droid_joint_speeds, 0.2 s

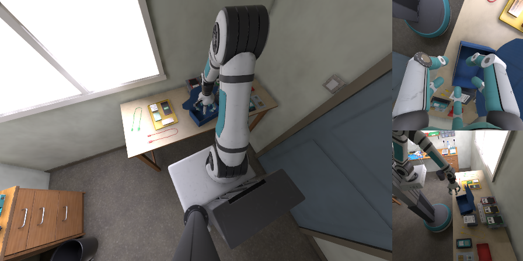R joints 20 26 122 0 32 15, 472 -146 1093, 0 0 -100, 82 -57 0, 66, tips 0 -42 147, 38 -12 146, 24 32 146, -24 33 146, -38 -12 146. Torso joints 897. Base. Camera 0 158 1824, 42 -21 -89, -44 -90 0

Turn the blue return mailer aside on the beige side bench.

[-0.18, 0.24, -0.09, -0.02, -0.12, 1.26, 0.56, 0.000, 0.000, 0.000, 0.000, 0.000, 0.000, 0.000, 0.000, 0.000, 0.000, 0.000, 0.000, 0.000, 0.000, 0.000, 0.000, 0.000, 0.000, 0.00]
